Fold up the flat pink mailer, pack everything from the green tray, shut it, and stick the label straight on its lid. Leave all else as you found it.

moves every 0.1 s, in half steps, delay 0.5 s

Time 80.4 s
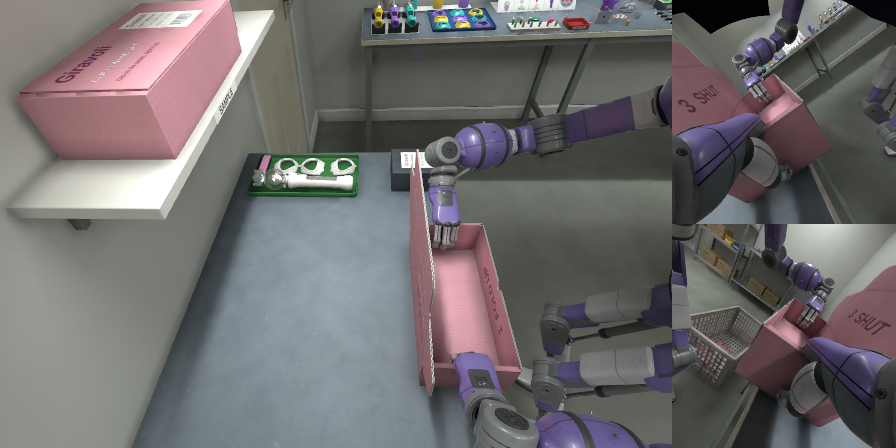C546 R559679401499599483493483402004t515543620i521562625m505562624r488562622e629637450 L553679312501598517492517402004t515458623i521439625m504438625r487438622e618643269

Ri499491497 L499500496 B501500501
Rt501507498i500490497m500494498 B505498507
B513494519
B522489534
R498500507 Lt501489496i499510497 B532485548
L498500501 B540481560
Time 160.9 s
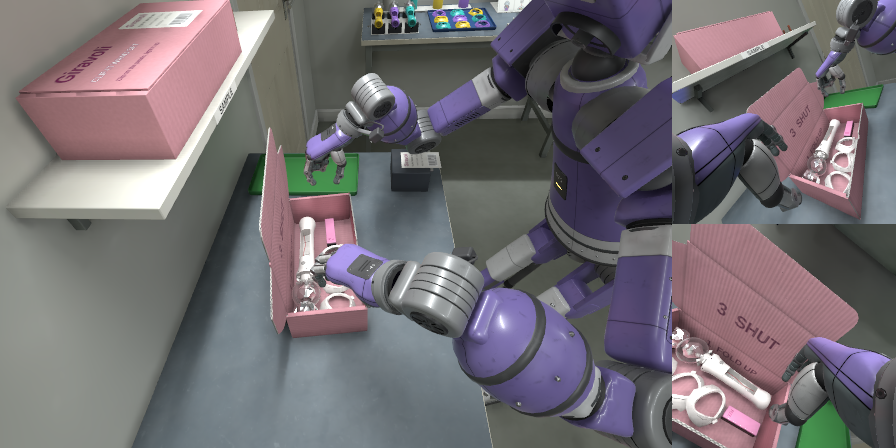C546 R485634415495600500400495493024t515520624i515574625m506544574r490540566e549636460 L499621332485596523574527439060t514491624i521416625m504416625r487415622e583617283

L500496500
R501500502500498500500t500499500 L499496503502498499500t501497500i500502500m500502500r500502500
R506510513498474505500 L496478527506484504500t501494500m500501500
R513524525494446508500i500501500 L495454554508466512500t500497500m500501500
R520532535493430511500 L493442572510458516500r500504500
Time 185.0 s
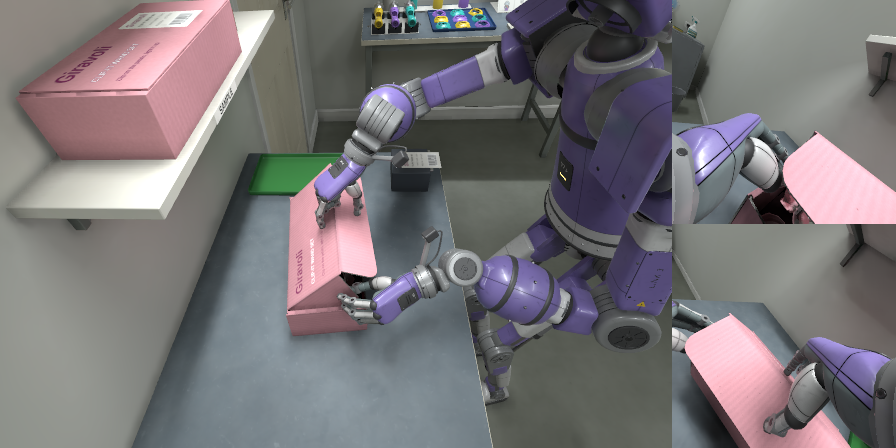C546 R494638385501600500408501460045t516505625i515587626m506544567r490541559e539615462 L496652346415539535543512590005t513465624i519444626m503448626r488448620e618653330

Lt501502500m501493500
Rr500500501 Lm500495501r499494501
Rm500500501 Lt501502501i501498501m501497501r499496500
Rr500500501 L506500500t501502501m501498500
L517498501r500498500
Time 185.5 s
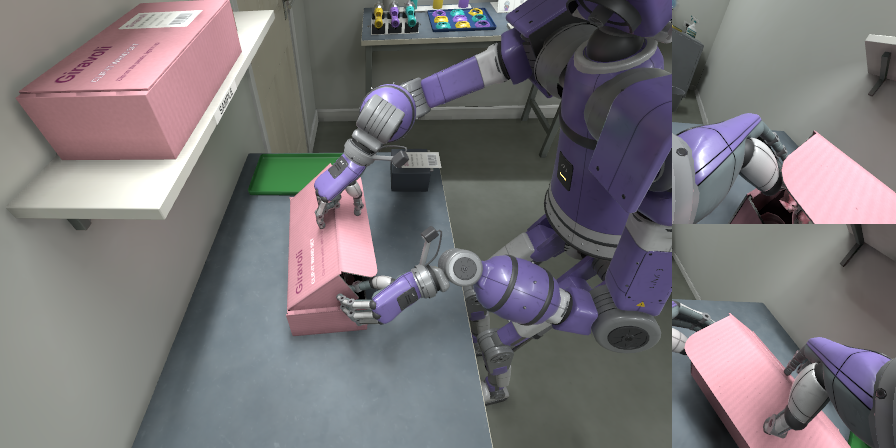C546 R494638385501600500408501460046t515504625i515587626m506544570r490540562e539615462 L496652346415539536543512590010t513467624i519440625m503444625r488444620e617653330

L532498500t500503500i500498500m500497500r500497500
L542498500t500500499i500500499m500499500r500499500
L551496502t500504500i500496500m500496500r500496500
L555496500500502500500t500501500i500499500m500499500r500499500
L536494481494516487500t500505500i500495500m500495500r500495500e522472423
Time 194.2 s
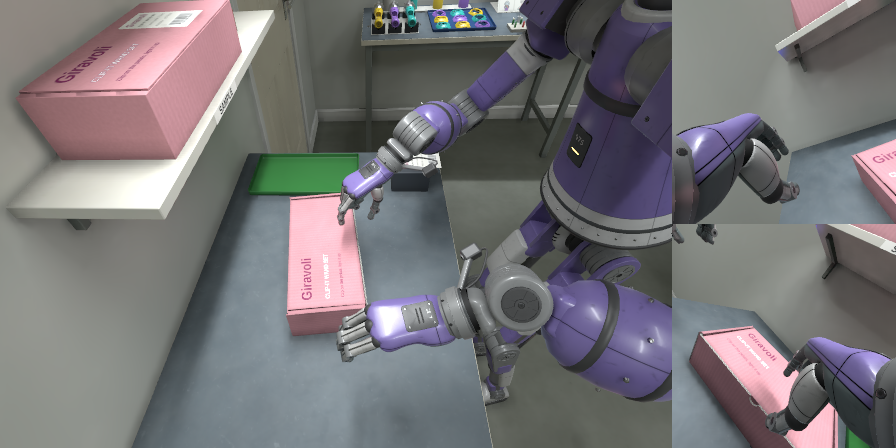C546 R502648398478597491410476464038t515510624i515583625m506544574r490541566e579628469 L502628314456589509589543517042t515482624i521425625m504425625r488424622e614603282

R508476611491516529500t500503500i500498500m500500501r500500501 L489506554495514491500
R547490594494516525500t500503500i500497500m500501500r500500501 L489506554494514489500
R583504571496514520500i499503501m500500501 L490504552494514489500
R609514554499514515500 L492504551494514489500
R619520544498512513500t500499500e667490469 L493504553495514491500
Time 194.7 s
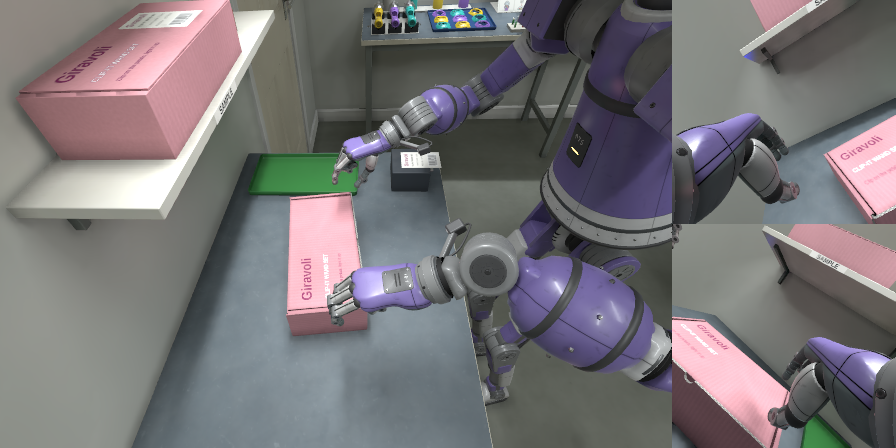C546 R498641427453587488416451478027t515517624i516574625m506543574r490540565e596625488 L500630329465593509594535504042t515482624i521425625m504425625r488424622e604606286

R621524539500512513500t500500501e674482441 L491506554495512491500
R624526540500512513500t500501500i500499500 L489506554494512489500
R625528540499514511500t500506499i500494499m500500499r500500499 L489506554494514489500
R623528538499512511500t500502500i500499500m500500501r500500499 L490508552495514491500
R623526538499512511500i500499500r500501500 L490506552495514491500
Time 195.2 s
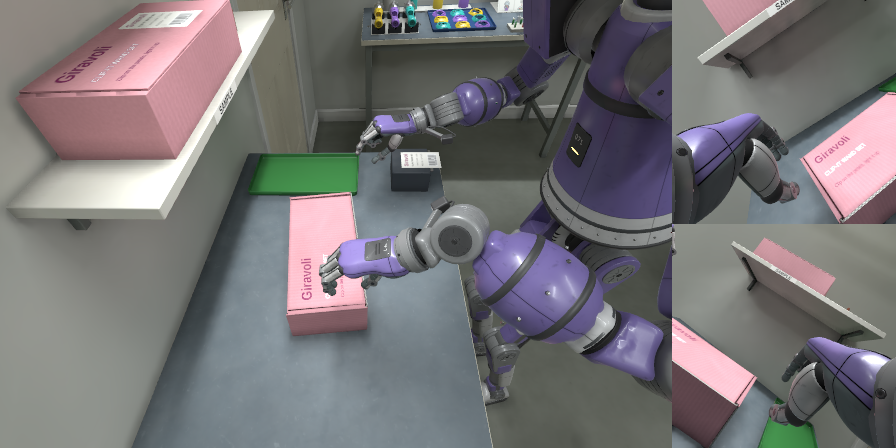C546 R518641445437577492424436490023t515520624i515574626m506544574r490540566e632623490 L498631343475596508596526490042t515482624i521425625m504425625r488424622e593609292

R623528538499512511500m500500501r500500501e584440332 L488506553494514489500
R620526537499512511500e554438380 L489506554494514489500
R624526540498514511500t500501500i500499500e543434426 L490506556494514489500
R624526542498514511500t500501500e536436471 L491504554495514491500
R612524538499512511500e529446499 L491506549495512491500
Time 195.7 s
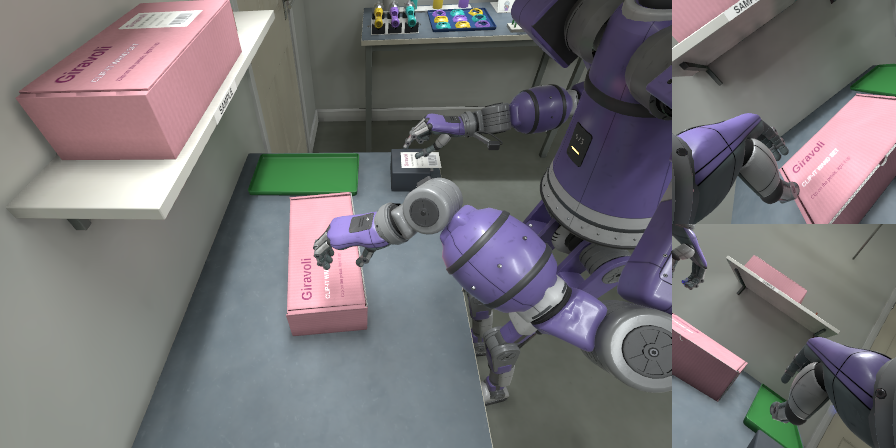C546 R550647456428570498430428497020t515523624i515572625m506543574r490540565e672612456 L496633357485599506596516477042t515482624i521425625m504425625r488424622e582610301

R572516524501508508500e516470505 L494502532
R527508510 L498502513499502498500
R503502501498502501500
R500502500
R496508501t500502500i500497500
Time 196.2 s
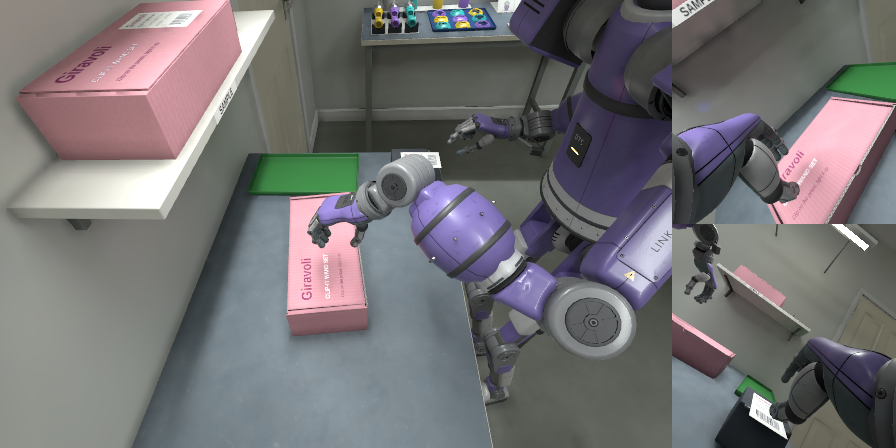C546 R581653466422562505438422504019t515523625i515571625m506543575r490540566e684596440 L494635371494600502593506465042t515482624i521425625m504425625r488424622e571609311

R474540505499502511500t500505499i500496499m500500499r500500499e474550524
R448572507501502521500t500503500i500498500m499500500e450588545
R437568509502500518500i500499500m499500500e445584555
R440546510502500512500t500504499i500495499m500500499r500500499e453560554
R448522507t500503500i500496500m501500500r500500501e467536545
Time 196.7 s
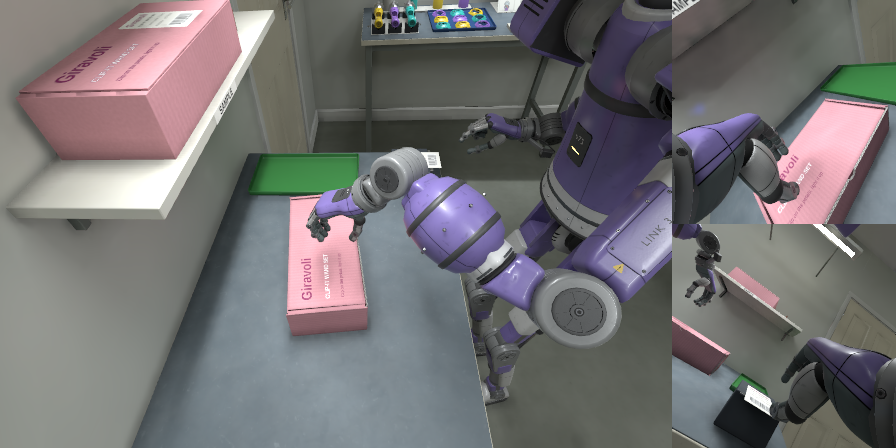C546 R585654467421561506439421505019t515523625i515571625m506543575r490540566e684595441 L494635372495600501593505464042t515482624i521425625m504425625r488424622e570609312

R457508504i500498500r500500501e477522531 L499500498
R475502500t500506499i500496499m500500499r500500499e489510517
Rt500499500i500501500m499500501r500501500
Rt500503499i500496499m499500500r500500499
Rt500499501i500502501m500500501r500500501
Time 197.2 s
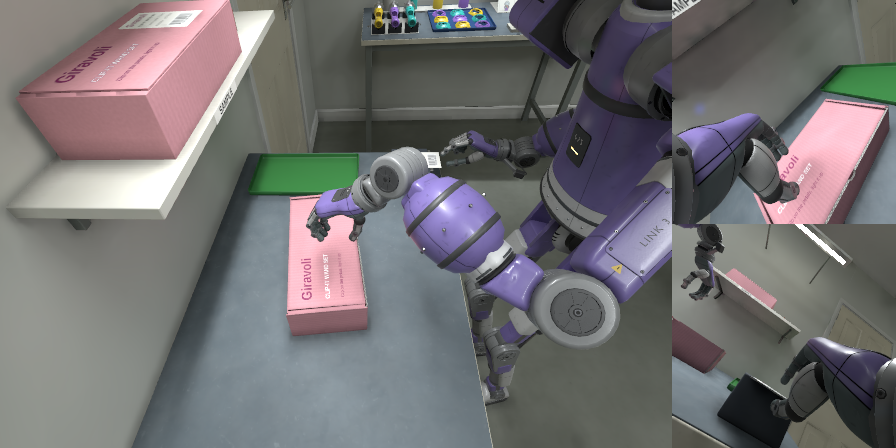C546 R570667469414550507450413504011t515529624i515566625m506543573r490540565e673612453 L494635372495600501593505464042t515482624i521425625m504425625r488424622e570609312

Rt500502501i500498501
Rt500502501i500498501
Rt500504500i500496500
Rt500505500i500494500
Rt499505500i500495500
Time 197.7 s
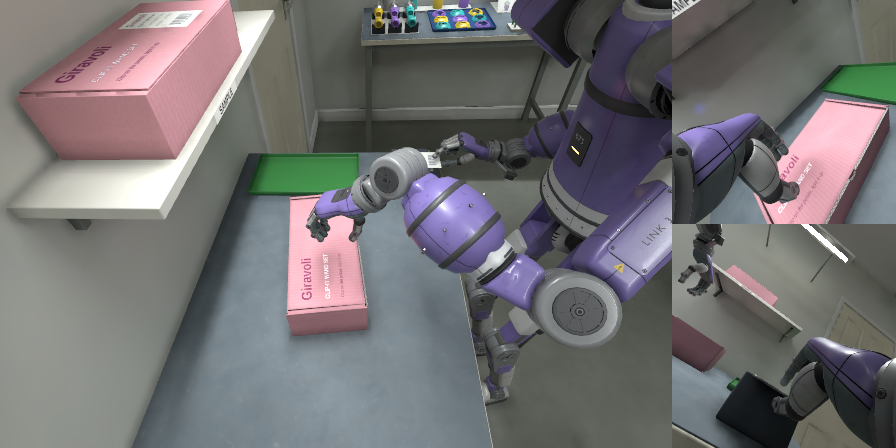C546 R567667469414550507450414504007t515531624i516564625m506543574r490540566e671613455 L494635372495600502593505464042t515482624i521425625m504425625r488424622e570609312

Rt499504500i500495500
Rt500505500i501494500
Rt500505500i501494500
Rt500505500
R498500501t501504498i501495498r500500499
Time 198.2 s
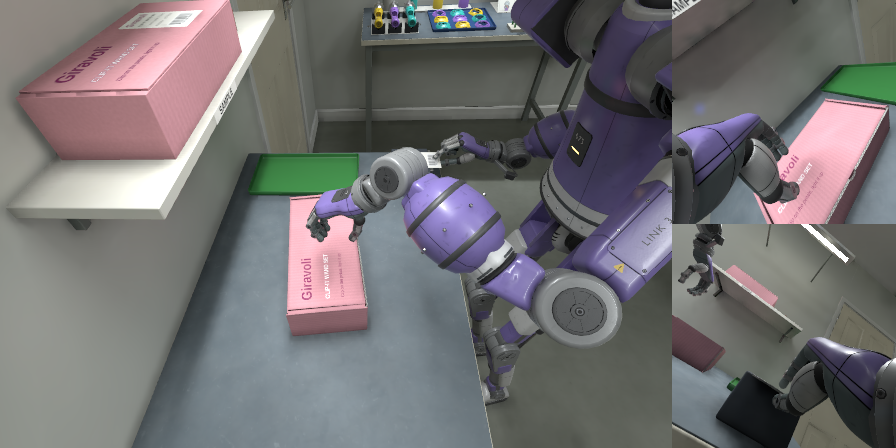C546 R567667469414551507450414504000t515536625i516559626m506543574r490540566e671613455 L494635372495600502593505464042t515482624i521425625m504425625r488424622e570609312

Rt501509496i501491496m500500497r500500497
Rt502512495i502488495
Rt501511496m500500497r500500497
Rm500500497r500500497
Rm500500497
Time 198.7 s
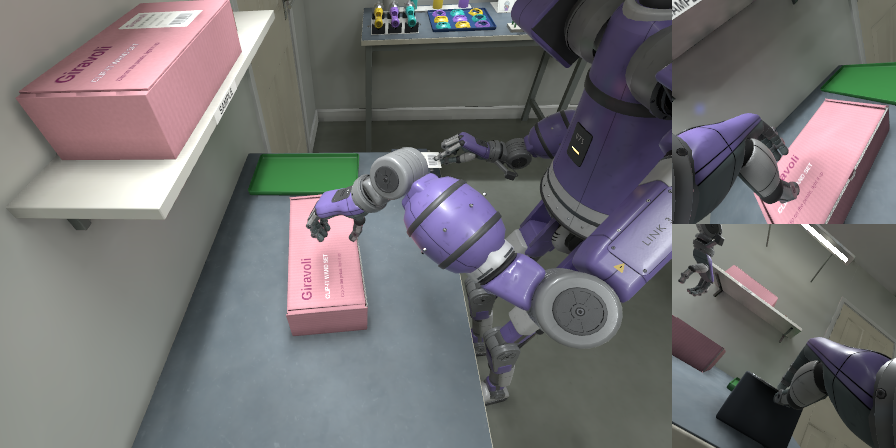C546 R568667469414550507450414505000t515539625i516555627m506543574r490540566e671613455 L494635372495600502593505464042t515482624i521425625m504425625r488424622e570609312

Rt501509497m500500497r500500497
R502500499m500500497r500500497 Li500499500r500501500
R508488499m500500497e509488508 L497504503500502500500t500495500i500502500m500501500
R518476498m500500497r500501497e520472516 L495508504500504500500t500499500
R531464498e530460513 L495508504499506498500t500497500
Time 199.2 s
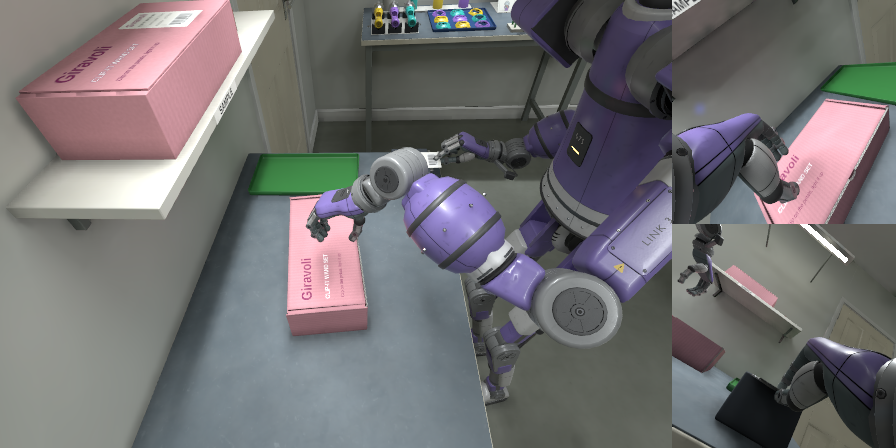C546 R567667469414550507450414504000t515541624i516554626m506543569r490540561e671613455 L494635372495600502593505464042t515482624i521425625m504425625r488424622e570609312

R537454498m500501498e534454505 L495506504t501491499i500505500m500503500r500501500
R537450498m500501498r500501499 L495506504500504500500t500498500i500501500m500501500
R537442498499500498500 L493512504500504500500t500493499i500504500m500503500r500502500
R532424495498500494500 L492508503500506500500t499505501i500499500m500499500
R520414491499500492500 L493508504t500504500m499500500
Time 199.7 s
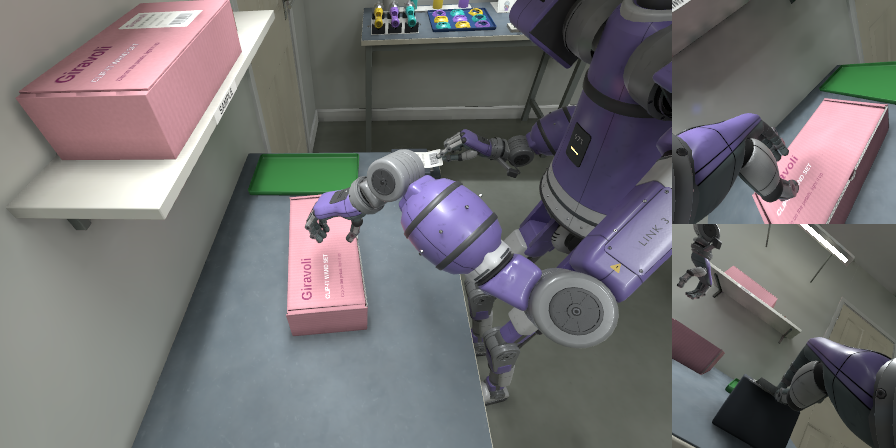C546 R571663469414551507449414505000t515542624i517553625m506543565r490541557e675608457 L493636373496600501592504462038t515479624i521426625m504426625r488425622e570609312

R482424472500498494500 L495508504499504498500t500505501r500501500
R440446453501496496500 L493508504499504498500t500501500i501500500m500501500r500501500
R407470439499496498500 L493508504500506500500i500501500
R393488433500496500500 L493508504t500499500m500502500r500501500
R388498431500496500500 L495508504500504500500t500495499i500502500m500501500
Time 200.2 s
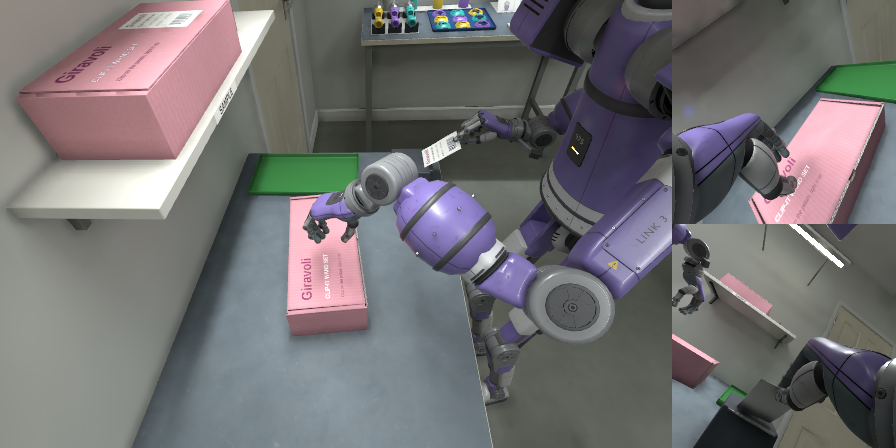C546 R579645468416554507446416505000t515542624i517553625m506544563r490542556e685591456 L491639374496600501591504458033t515477624i521429625m504428625r488427622e569609314

R395500434500494500500 L495508504499504498500t500499500i500501500
R433500457e451562491 L496506501t500494499i500503500m500502500
R473500482e476524517 Lt500502500i500499500m501500500
Re498500532 Li500499500m500499500
Re497498535 Lt500503501m500499500
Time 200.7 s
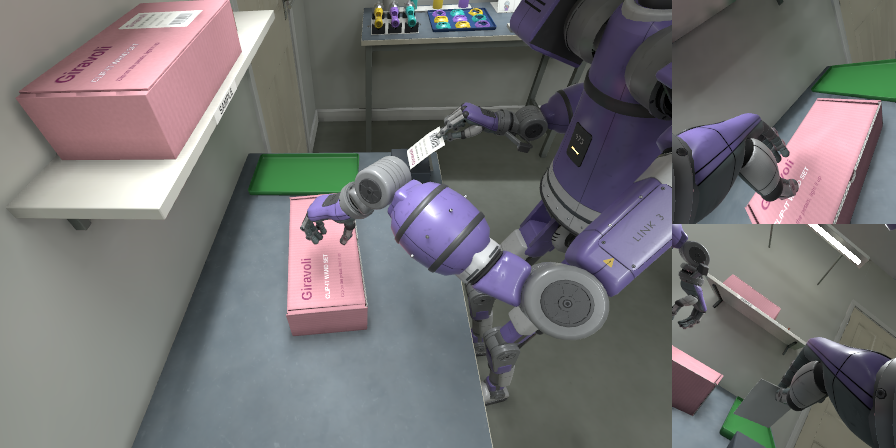C546 R557638453417556505444417503000t515542624i517553625m506544563r490542556e679605449 L490641375497600501589503454033t515477624i521429625m504429625r488428622e568609315

Re495498535 L500502500
Re493498541
Re493496547
Re490496550
Re488494557
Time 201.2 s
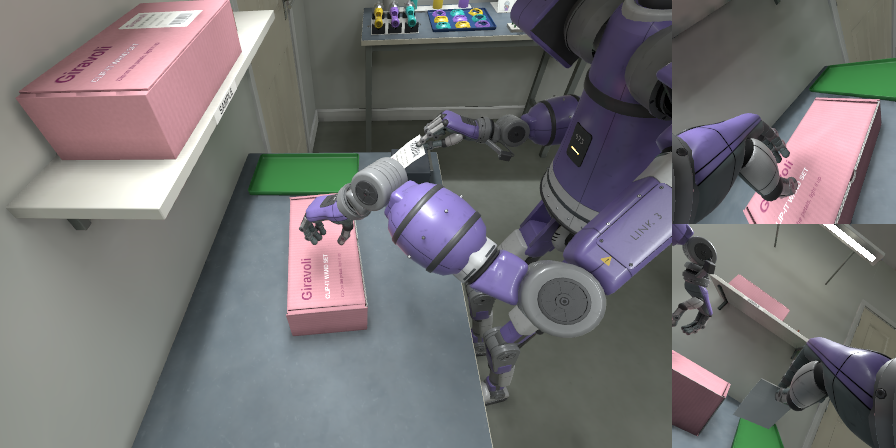C546 R548638447417556503444417502000t515542624i517553625m506544563r490542556e673612452 L490642375498600501588503453032t515477624i521429625m504429625r488428622e567609315

Re481494563
Re471490577
R474500486e461520541 L498500501500502500500t500499500i500501500m500501500r500501500
R431502460500498500500e449568460 L497506503500504500500
R398500437500496500500e431596414 L492508503500504500500t500497499r500502500
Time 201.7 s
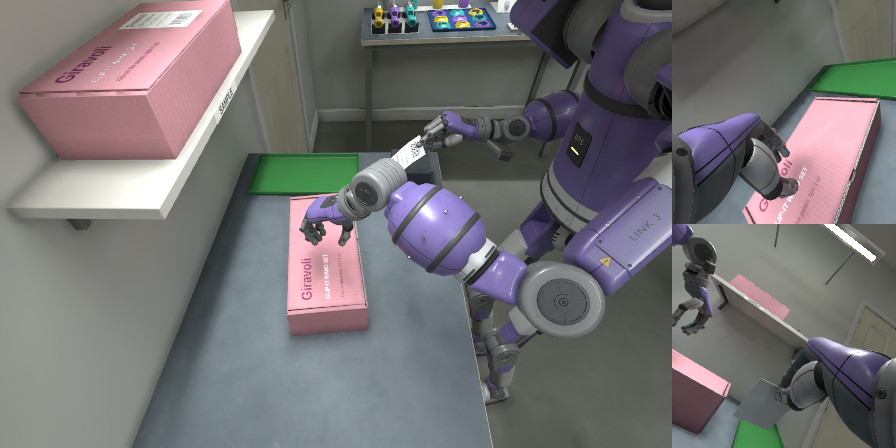C546 R548638447417556503444417502000t515542624i517553625m506544563r490542556e670611465 L489641375497600501588503453033t515477625i521429625m504429625r488428622e567609315

R389496428500494500500e402590441 L492508503500504500500t500499500i500501500m500501500r500501500
R387496429500494500500e383576468 L493510504499504498500t500498500i500500501r500501500
R385498429500494500500e370564483 L494510506499506498500t500493499i500503500m500502500
R385498429500494500500e365552483 L494508506500506500500t500499500i500501500m500501500r500501500
R387500429500494500500e358536493 L494510502500504500500t500501500i500501500m500501500
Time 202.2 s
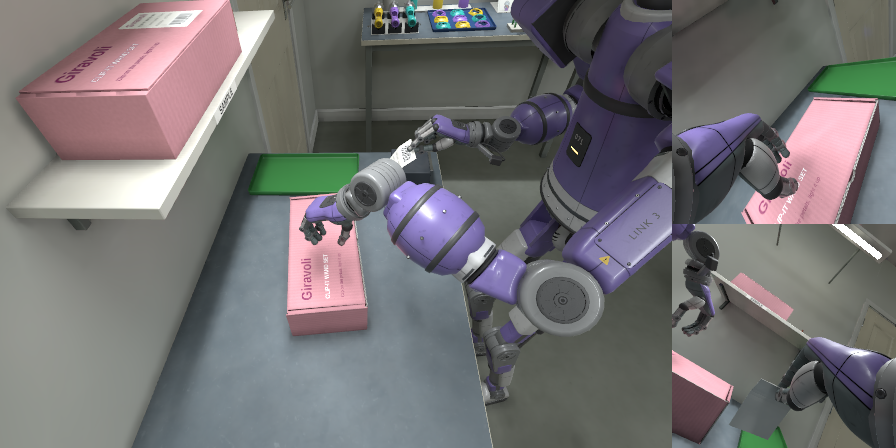C546 R536638441417556502444417502000t515542624i517553625m506544563r490542556e659622466 L489642376497600501588503452031t515476624i521430625m504430625r488430622e567609316

R389498430499494498500e362522486 L492506503500504500500t500503500i500501500m500501500r500502500
R390498432499494498500e363508483 L493506504500504500500t500501500
R414514445e391498489 L495510504499504498500t500499500
R450540466500498500500e433494502 L495510504499504498500t501492499i500504499m500501500
R492556488e482498504 L493506504500506500500t500500501i500501500m500500501r500501500
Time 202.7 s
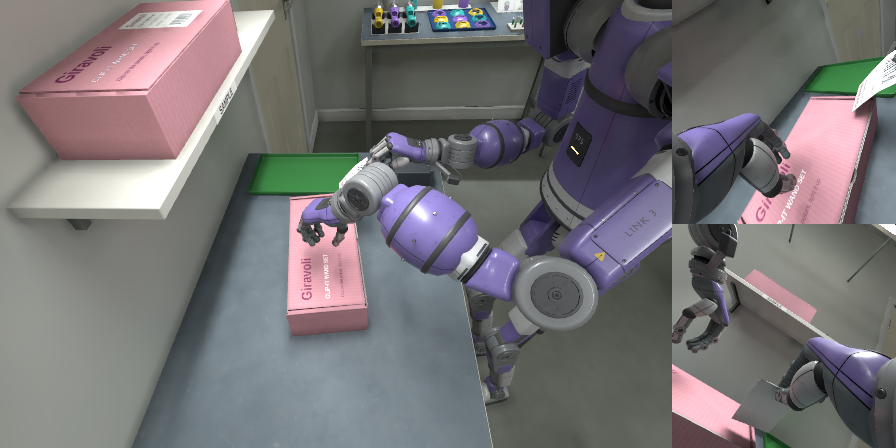C546 R506638422417556498444417499000t515542624i517553625m506544563r490542556e625638460 L487645377499600501585502448026t515472624i521432625m504432625r488431622e566609318

R514556497 L496508506t500495499i500504499m500502500
R521552499 L495508504500504500500t499502501i500500501r500501500
R519544500 L493508504500504500500r500501500
R517540501 L493510504499506498500t500499500i500499500r500501500
R513536502 L495508504t500501500m500501500
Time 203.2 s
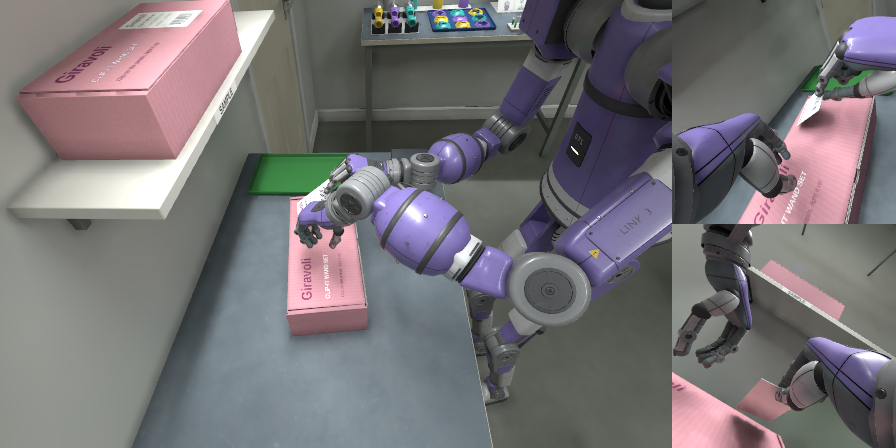C546 R489644410417556496444417498000t515542624i517553625m506544563r490542556e603638458 L485647378499600501583501444021t516469624i521435625m504433625r488433622e564608319

R511528501 L495504504500504500500
R504514501 Lt500501500
hold
hold
hold
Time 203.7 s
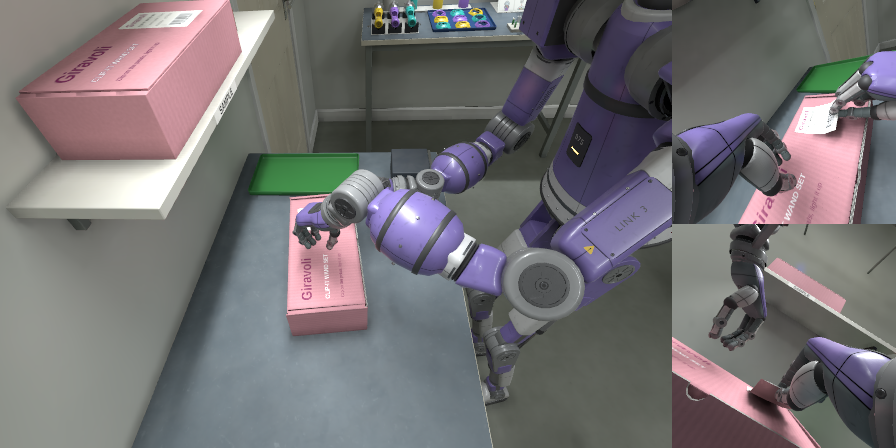C546 R493656411417556496444417498000t515542624i517553625m506544563r490542556e606638458 L484649379500600500581500441020t515470624i521435625m504435625r488434621e563608321

L488502534497506497500t500501500i500499500m500499500r500499500
L475502570494512496500t500502500i500498500m500498500
L470500591494516494500
L471502588494516494500t500502500i500498500m500498500r500498500
L471504584496516495500t500502500
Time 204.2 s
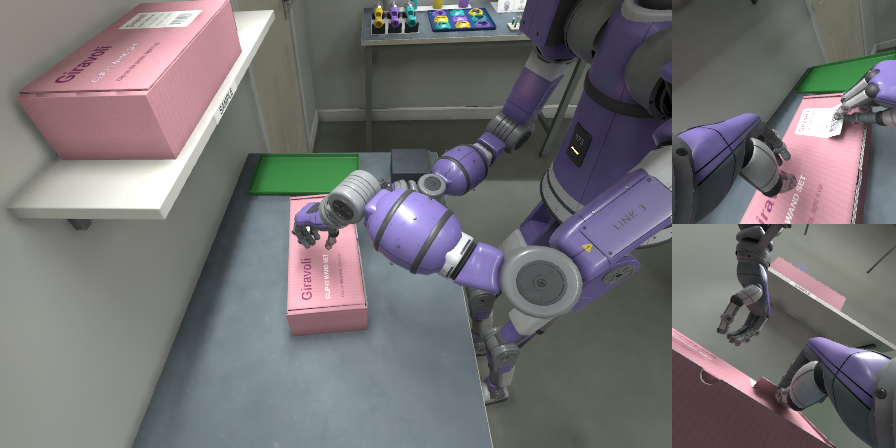C546 R494657411417556496444417498000t515542624i517553625m506544563r490542556e606638459 L483649379500600501580500440021t515471624i521435625m504435625r488434621e563608322

L474510572497514497500m500499500
L483528548497510497500e481468568
L491542524e491480541
L497538503e499494515
L498522501e501498508
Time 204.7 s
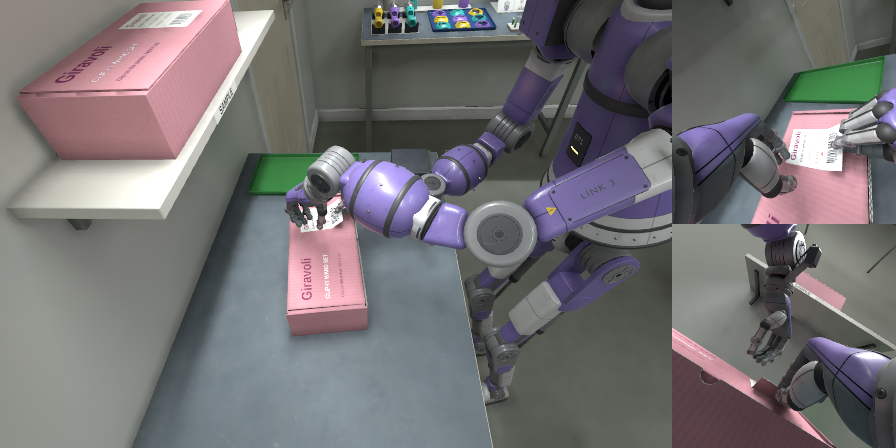C546 R494657411417556496444417498000t515542624i517553625m506544563r490542556e606638458 L477650399505600495572493430026t515473624i521433625m504433625r488432621e552600343

L500518500e501500504
L500518500e501500504
L500510500e501498502
Li500499501e501500502
Li500498501
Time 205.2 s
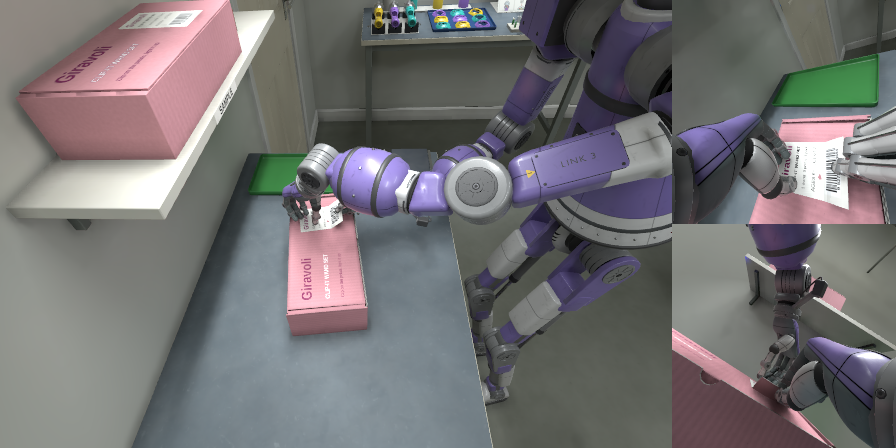C546 R494657411417556496444417498000t515542624i517553625m506544563r490542556e606638458 L474657406506600494568491427027t515474624i521432625m504432625r488432622e550595354

hold
Li500497501m500498501
hold
Rt502506498i501493497r500501500 Li500496501
R499496498t500502499i500497499
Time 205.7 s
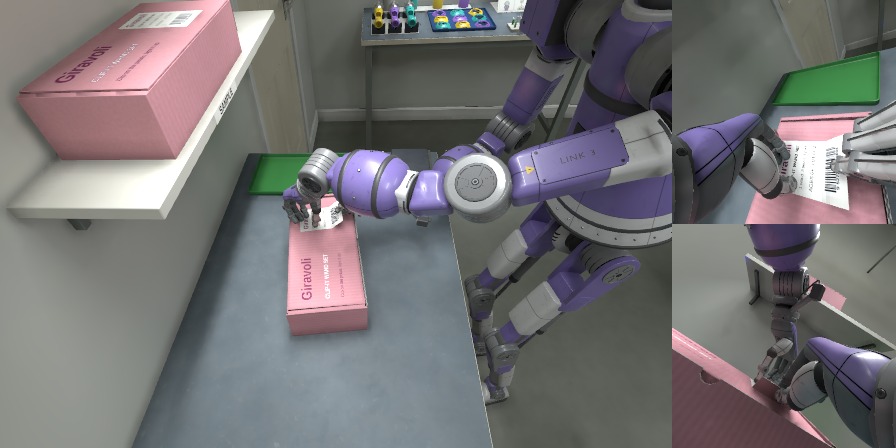C546 R494658411417556496444417498000t515542624i517553625m506544563r490542556e606638459 L474659406506600494568492427026t515474624i521434625m504433625r488432622e550595355

R499494496501498497500t500499500i500501500r500499500
R501492496t500499500i500502500r500499500
R501492496t501501500i500501500 Li500495501
R501492496499500498500t501501499i500502500 Li500495502m500497501
R501492496t502498499i500504500 Li500494502
R501494497499498498500t502495499i499506500m500499504r500499504
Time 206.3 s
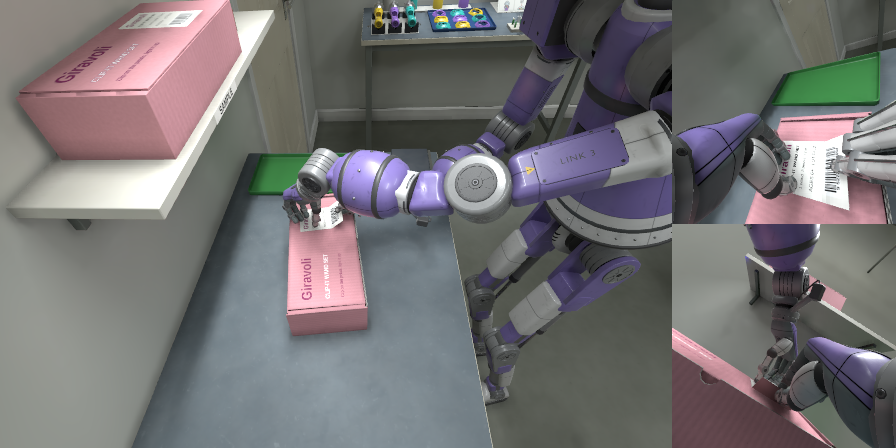C546 R494657410418557495443418497000t514541624i516553625m506544563r490543556e606638458 L474659406506600494568492427026t515474624i521434625m504433625r488432622e550595355

Rt503498500i499503501m500499505r500499505
R510494499501500497500t504494500i499506501r500499505 Li501493501
R519492500501500496500i499504500r500499505
R523488500500500494500t503493499i499507500m500500502r500499505 Li500492501
R524488502501502489500t503500499i500502500m500500502r500500504 Li500492501
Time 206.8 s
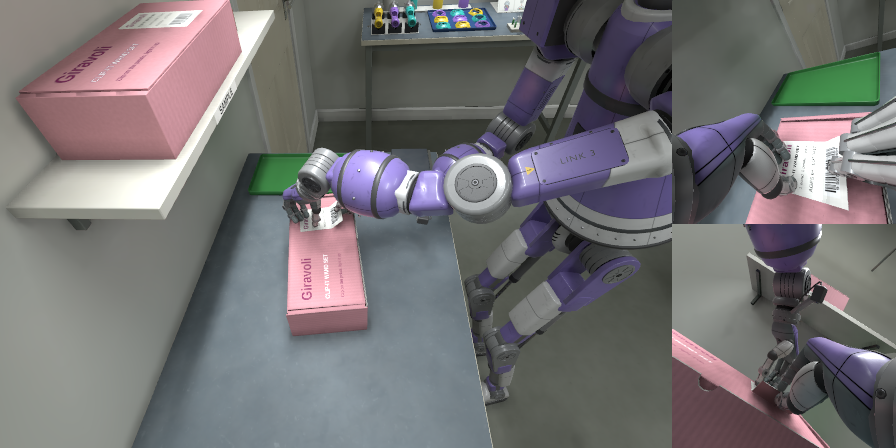C546 R494656410419558495442419497001t513534624i517557625m507544564r490542557e607639458 L474659406506600494568492427026t515474624i521434626m504432625r488432622e550595355

R522482501500502481500t502496499i500506500m500500502 Lm499499501
R519480500502500474500t501497499m500500502
R515486499501498478500t499497499m500500502
Rt498500500m500500502 L501510497
Rt498502501m500500502 Li500494501m500501500
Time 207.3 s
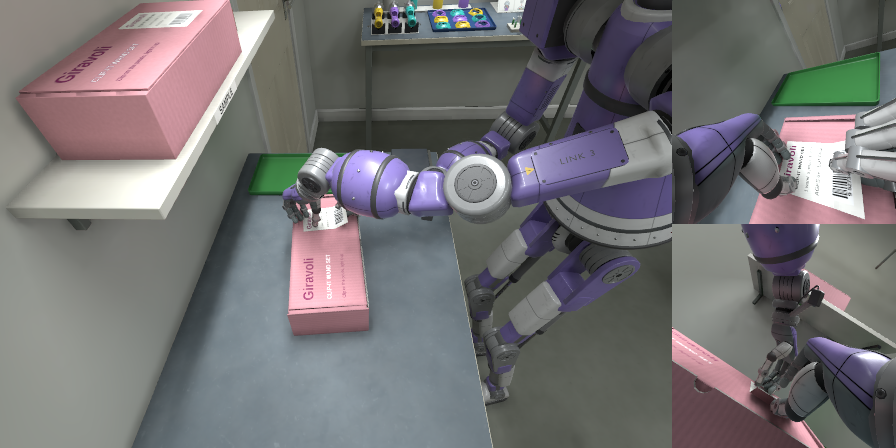C546 R497654410422562495438422496014t517525625i515564626m507543569r490540565e610639458 L474659406506600495568492427027t515474624i521433625m504431625r488432622e550595355

Rm500500502
R500498506t499500501i500502500 L501508497
R518492540499504504500t499499500e530496521 L501498497497504499500m501501500
R538486576501506508500t500498500i500503500e560488545 L506488498497506499500
R552482596499506511500t500498500e575480559 L523484500500506500500i499495501
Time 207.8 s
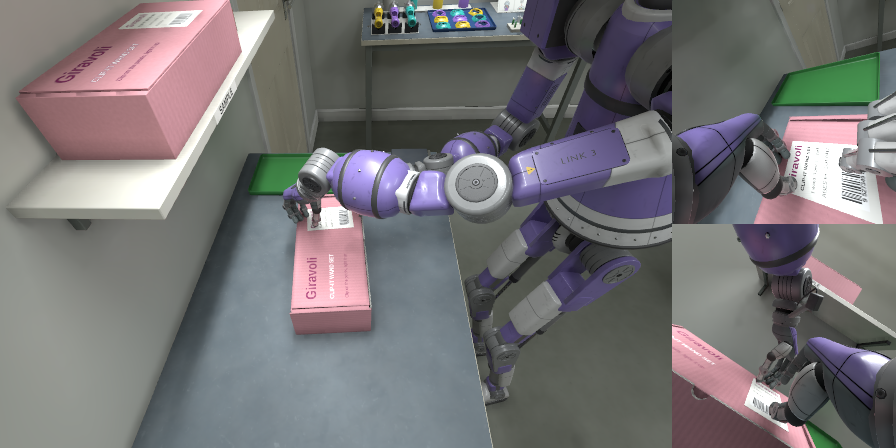C546 R500652410431572495428431496017t516523624i515568625m507543572r490540566e610638461 L474659406505600494568492427027t515474624i521432625m503431626r488432622e550595355

R547480590499506509500e569474553 L540488501500504500500i500503500e508516444
R530490557500504506500 L535506499i500505499
R509494520 L514514497i500505499
L502524499i500503499
R498502501 L498520501
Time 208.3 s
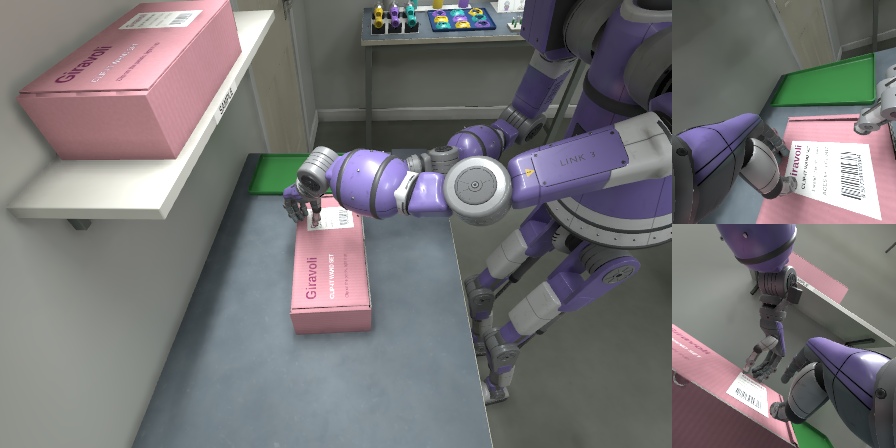C546 R507649423427569497431427498020t515523625i515571625m507543574r490540566e620636469 L476656406505600494566492425030t515474624i521426626m504432626r488432622e550596351

L500514500
L501510497
L501492497m499498501
R499500504t500498500i500502500 L501476497m499497501
R498490530501502502500 L510472499
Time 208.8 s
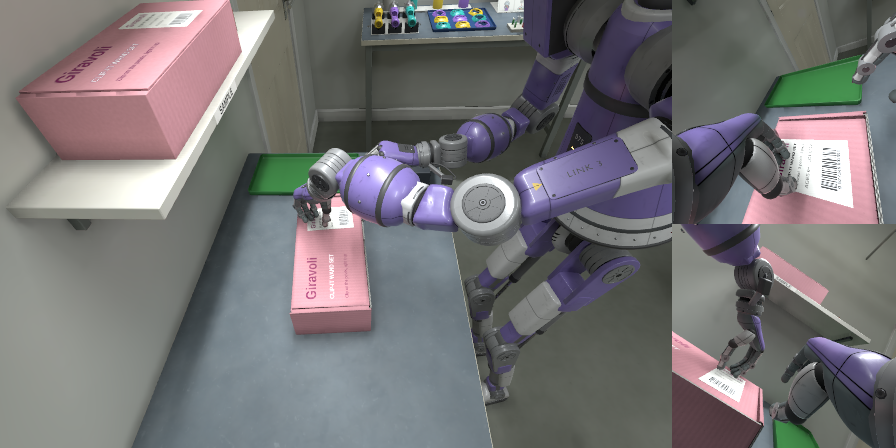C546 R510648430425566499434425499020t515522625i515572625m507543574r490540566e626634473 L480659406505600494565492425026t515474624i521433625m504434625r488432622e551598347

R497482558499504504500 L522484501m500500499
R495478573500506506500t500497500i500503500 L530498502
R496478575500506506500t500498500i500502500 L530500500m501501500
R494476576500506506500t500496500i500504500e515480533 L530504500
R496478569500504506500e515482525 L525508500
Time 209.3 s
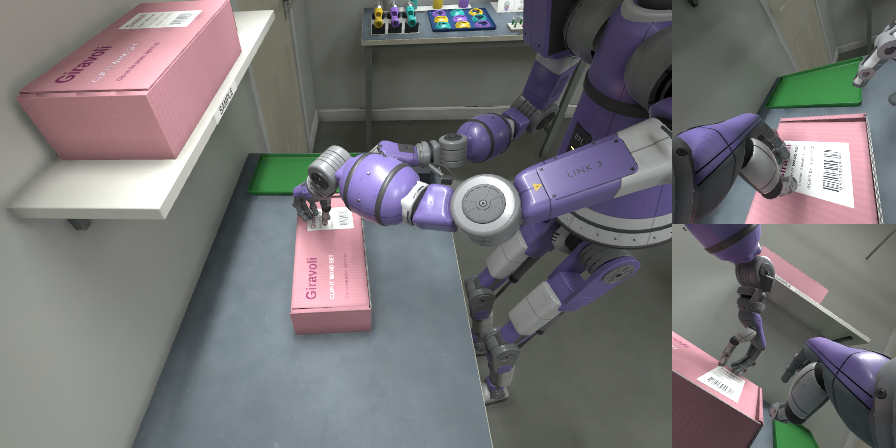C546 R510647433425566499434425499022t515521625i515573625m507543574r490540566e626633475 L481655406505600494565492425028t515474624i521432625m503431626r488432622e551598345

R496486546e511490513 L517514501
Re504496505 L506518500
L500524500
L500522500
L500514500
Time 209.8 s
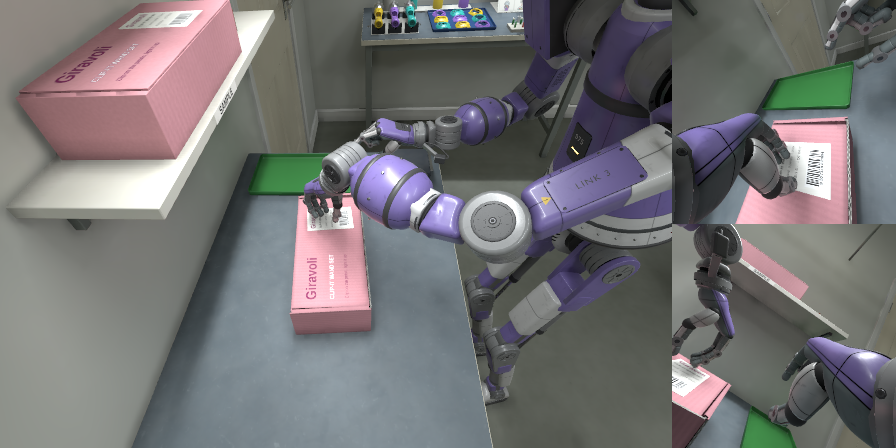C546 R509641452422562502438422502028t515517625i515577626m507543574r490540566e629628484 L488656406505600493565491425027t515474624i521432625m504432625r488432622e553601339

L502506499
L504490499m499498501
L510474499i500499501
L536474500
L562492502e517510458
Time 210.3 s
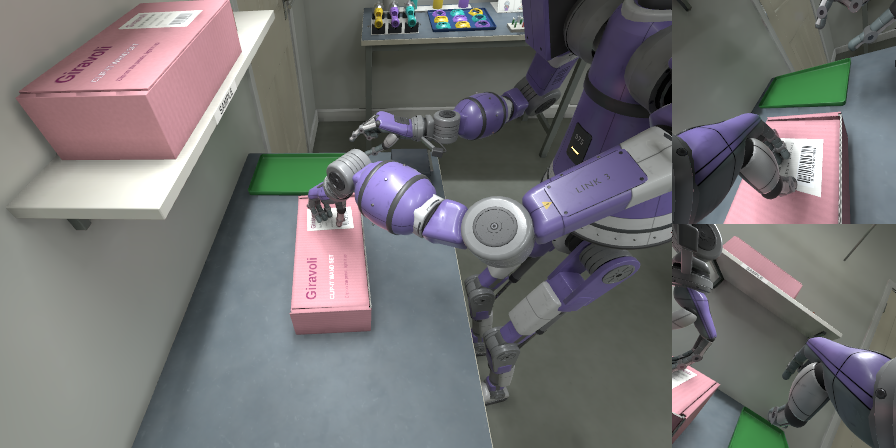C546 R509640454421561503439421502029t515516625i515578625m507543574r490540566e630627485 L489659406505600494565492425026t515474624i521433625m504433625r488432622e554603339

L549512500
L519518500m501501499
L502526499
L500524500
L500514500
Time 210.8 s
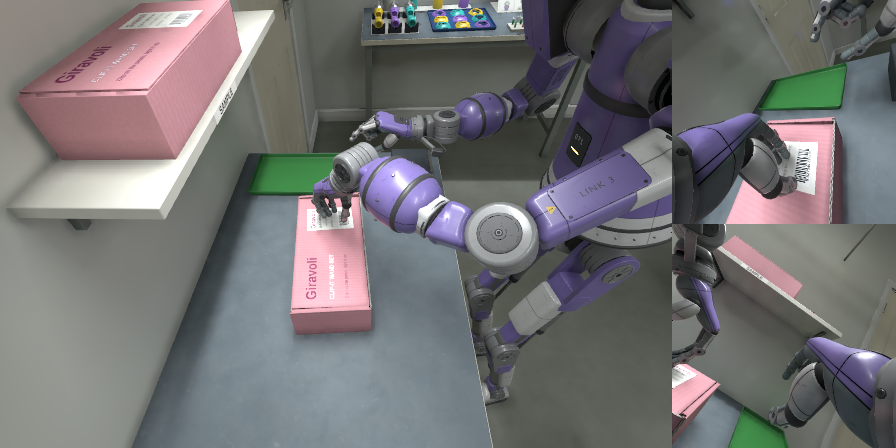C546 R509641454421562503439421502029t515516625i515578625m507543574r490540566e630627484 L496656406505600493565492425028t515474624i521432626m503432626r488432622e556604333

Li500499500
hold
hold
hold
L501514497i501498500m499499501
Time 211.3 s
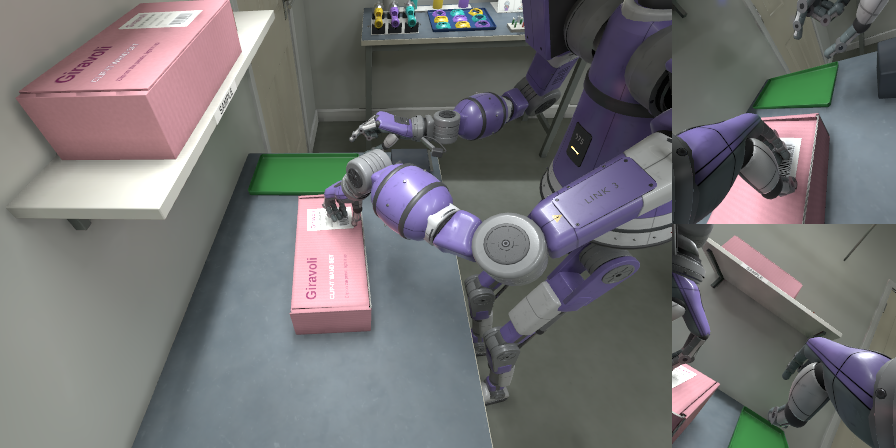C546 R509640454421561503439421502029t515516625i515578625m507543574r490540566e630627484 L498660406505600494565492425026t515474624i521433625m504433625r488432622e557605333

L501518497
Li501497501
hold
Li500495502m500497502
Lm500496502
L502518495i500494502
Lm500495502
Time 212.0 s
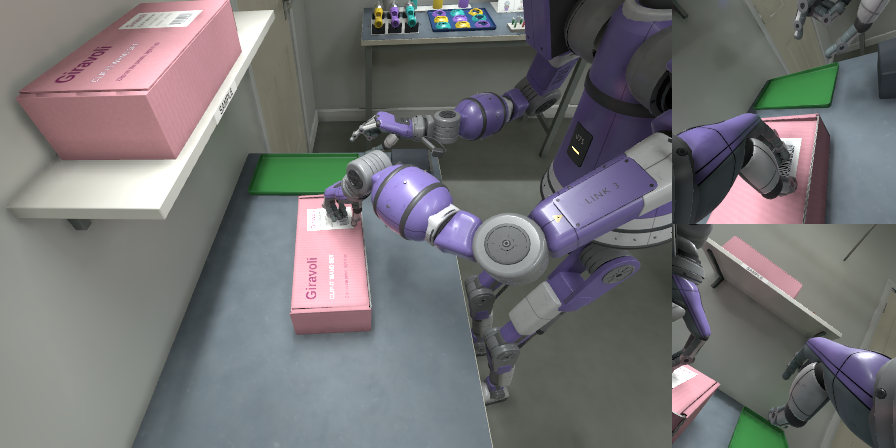C546 R509641454421562503439421502029t515516625i515578625m507543574r490540566e630627484 L498660407505600495565493424025t515474624i521435624m504434624r488432622e558606333

L502514495i500493502
L502496495
L497480497m500495502
L466478499i501495501
L439486500i500502499m500501499
L453508499i500504499m500503499
L481518500
L498526501
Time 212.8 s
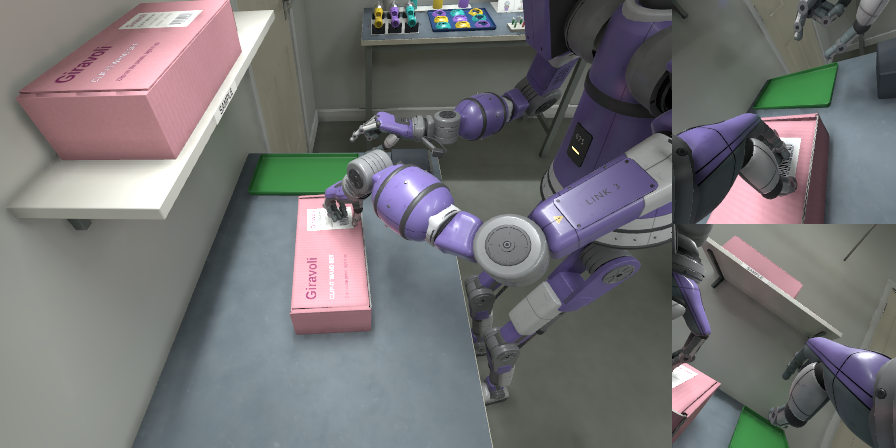C546 R509641454421562503438421502029t515516625i515578625m507543574r490540566e630627484 L498659406506600494565492425030t515474624i521429627m504430626r488432622e557605332

L502524499
L501520497
hold
hold
Lm500497501
